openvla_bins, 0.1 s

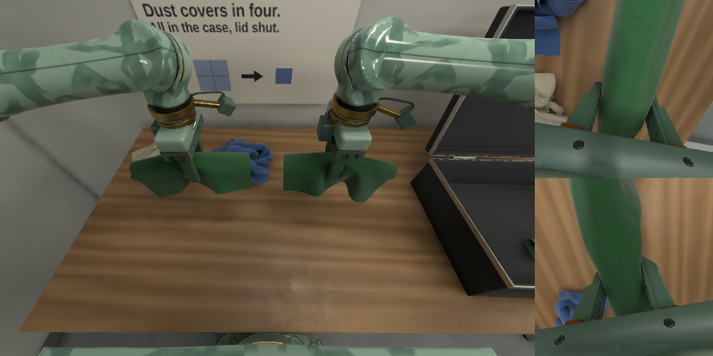R 136 -29 431, -1 62 79, -1 79 -62, 40. L -151 -25 432, 0 63 78, 1 78 -63, 49. Base. Head 0 52. Camera 517, 0 -62 -78

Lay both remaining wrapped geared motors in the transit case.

128 128 128 128 128 128 80 128 128 128 128 128 128 100 128 124 128 128 128
